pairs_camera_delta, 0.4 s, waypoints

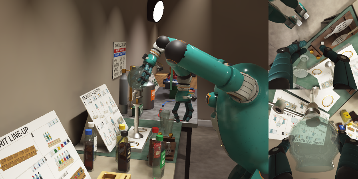R 18 -53 1664, -57 82 -5, 32 17 -93, 104, tips 0 -62 146, 12 59 147, -12 60 147. L 239 147 1602, -3 99 16, -82 7 -56, 35, tips 0 26 145, 12 -26 147, -12 -26 147. Base. Camera 555, 3 -99 -17

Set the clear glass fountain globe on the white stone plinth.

R: position x=+0 y=+3 z=+1 rotation rx=-0.3 ry=-0.7 rz=-0.1 grip=-15 thumb thumb_x=+0 thumb_y=+33 thumb_z=+0 index index_x=+0 index_y=-27 index_z=+0 middle middle_x=+0 middle_y=-27 middle_z=+0 | L: position x=+0 y=+0 z=+0 grip=+1 thumb thumb_x=+0 thumb_y=+0 thumb_z=+0 index index_x=+0 index_y=+0 index_z=+0 middle middle_x=+0 middle_y=+0 middle_z=+0 | base forward=+0 left=+0 turn_left=+0.0
